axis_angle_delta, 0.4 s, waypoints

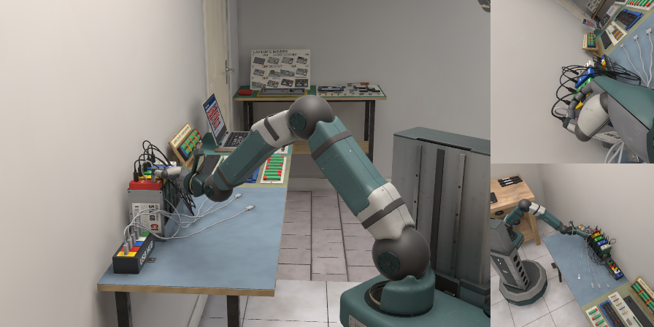R 233 -723 204, 72 -68 12, -64 -72 -26, 0, tips 18 38 106, 20 52 109, 7 45 64. Base. Camera 966 657 681, -59 -76 -29, -79 62 -2

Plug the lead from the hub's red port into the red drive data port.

position: 0.0 0.0 0.0; rotation: -0.89 0.43 -0.16 0.2; gripper: 0.9; thumb: 0.0 -0.8 0.1; index: -0.2 1.2 -0.2; middle: -0.1 -0.2 0.9
base: 0.0 0.0 0.0
